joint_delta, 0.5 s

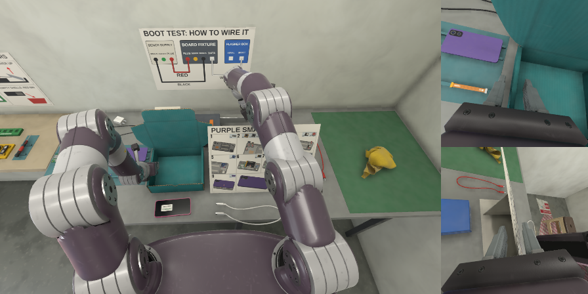R joints -11 68 -6 55 153 -98 98, 514 -202 248, -44 -54 -72, -86 2 51, 34. L joints 16 35 51 91 163 35 1, 489 272 63, 61 0 -79, 0 -100 0, 39. Torso joints 780. Base. Head -3 54. Camera 16 -3 846, 58 -3 -81, -5 -100 0

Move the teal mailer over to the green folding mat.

R498498501516500512508466 L499503517476500496502463 B500500500 E501500
